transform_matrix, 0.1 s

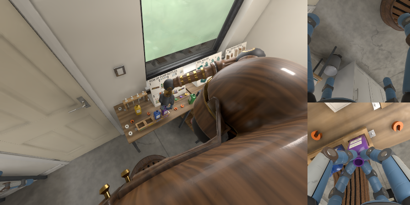R 440 -409 948, 1 0 -100, -97 -26 -1, 18, tips 0 -18 179, 18 0 179, 0 20 179, -20 -1 179. L 366 514 1194, 0 0 -100, 0 -100 0, 195, tips 0 110 179, 110 0 179, 0 -110 179, -110 0 179. Base. Head -35 55. Camera 93 -41 1732, 47 -33 -82, -57 -82 0
right matrix: 0.258 -0.966 0.011 0.440 -0.966 -0.258 -0.002 -0.409 0.005 -0.010 -1.000 0.948; gripper: 0.018; thumb: 0.000 -0.018 0.179; index: 0.018 0.000 0.179; middle: 0.000 0.020 0.179; ring: -0.020 -0.001 0.179
left matrix: 1.000 0.000 -0.001 0.366 0.000 -1.000 -0.002 0.514 -0.001 0.002 -1.000 1.194; gripper: 0.195; thumb: 0.000 0.110 0.179; index: 0.110 0.000 0.179; middle: 0.000 -0.110 0.179; ring: -0.110 0.000 0.179
base: 0.000 0.000 0.000
head: -0.607 0.963

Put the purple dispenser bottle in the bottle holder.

right matrix: 0.259 -0.966 0.014 0.440 -0.966 -0.259 -0.003 -0.409 0.006 -0.012 -1.000 0.946; gripper: 0.003; thumb: 0.000 -0.010 0.174; index: 0.005 0.000 0.173; middle: 0.000 0.009 0.173; ring: -0.007 -0.002 0.172
left matrix: 1.000 0.001 -0.001 0.366 0.001 -1.000 -0.002 0.515 -0.001 0.002 -1.000 1.194
